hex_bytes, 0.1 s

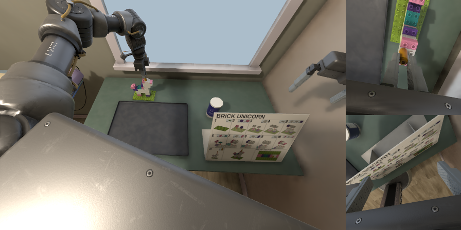R 456 310 274, 0 100 0, 92 0 -39, 110. L -177 532 619, 0 100 0, 9 0 100, 14. Head 23 58. Camera 737, 0 85 52, 100 0 0

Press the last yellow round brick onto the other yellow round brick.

8008008008008008000008008008008008008008A7800800
